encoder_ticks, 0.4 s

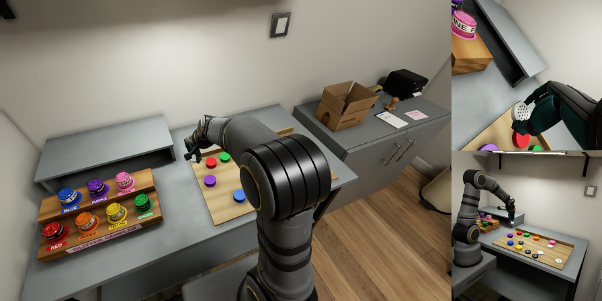R joints -8 9 -8 114 26 23 -35, 513 43 958, 0 0 -100, 97 26 0, 21, tips 13 16 104, 13 61 105, 5 38 53. Torso joints 510. Base. Camera 15 128 1485, 65 -27 -71, -38 -93 0
1960,2149,1960,3344,2341,2312,1645,21,13,16,104,13,61,105,5,38,53,510,0,0,2048

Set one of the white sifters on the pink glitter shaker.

1826,2199,2022,3216,2236,2376,1765,6,14,30,101,15,47,102,5,38,52,511,0,0,2048
